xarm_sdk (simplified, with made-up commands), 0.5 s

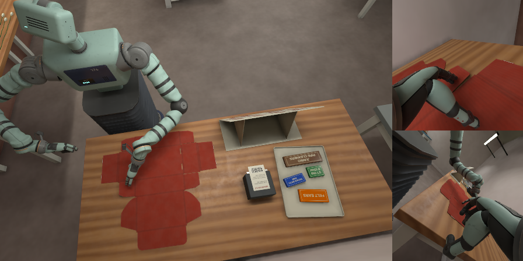R 358 -203 75, 5 31 -95, 15 94 31, 32, tips 13 9 92, 13 70 92, 5 37 62. L 514 72 23, -11 -40 -91, -96 27 0, 81, tips 13 10 103, 18 -89 104, 3 -90 105. Base. Camera 821 406 1053, -43 3 -90, 16 99 -4
right.set_servo_cartesian([358.5, -202.6, 74.6, 161.7, 0.0, 171.1])
right.set_gripper_position(335)
right.move_thumb(12.5, 8.8, 91.6)
right.move_index(12.6, 69.8, 91.9)
right.move_middle(5.0, 36.5, 62.2)
left.set_servo_cartesian([514.3, 71.9, 23.3, -180.0, -24.8, -105.5])
left.set_gripper_position(850)
left.move_thumb(12.6, 10.2, 103.0)
left.move_index(17.7, -89.1, 104.2)
left.move_middle(2.7, -89.5, 105.4)
base.move(0.0, 0.0, 0.0)

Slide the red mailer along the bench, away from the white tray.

right.set_servo_cartesian([358.1, -203.0, 74.7, 161.7, 0.0, 171.3])
right.set_gripper_position(337)
right.move_thumb(12.4, 8.7, 91.6)
right.move_index(12.4, 69.8, 91.8)
right.move_middle(5.0, 36.5, 62.7)
left.set_servo_cartesian([515.0, -37.4, 22.1, -180.0, -24.8, -105.6])
left.move_thumb(12.7, 10.3, 103.3)
left.move_index(17.8, -89.0, 104.3)
left.move_middle(3.1, -90.0, 105.4)
